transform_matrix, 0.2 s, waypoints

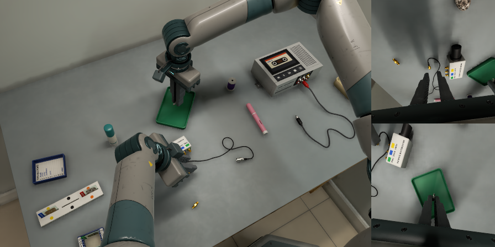R 579 -476 827, -1 0 -100, 86 -51 -1, 8. L 497 -267 828, -37 -38 -85, 71 -71 0, 22. Camera 459 63 1596, 8 -51 -86, -97 -22 3
right matrix: 0.507 0.862 -0.006 0.579 0.862 -0.507 0.004 -0.476 0.000 -0.007 -1.000 0.827; gripper: 0.008
left matrix: 0.601 0.706 -0.375 0.497 0.596 -0.708 -0.378 -0.267 -0.532 0.003 -0.847 0.828; gripper: 0.022

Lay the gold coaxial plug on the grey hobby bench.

right matrix: 0.507 0.862 0.005 0.579 0.862 -0.507 0.002 -0.476 0.004 0.004 -1.000 0.807; gripper: 0.000
left matrix: 0.600 0.705 -0.377 0.509 0.596 -0.709 -0.377 -0.254 -0.533 0.002 -0.846 0.870; gripper: 0.023
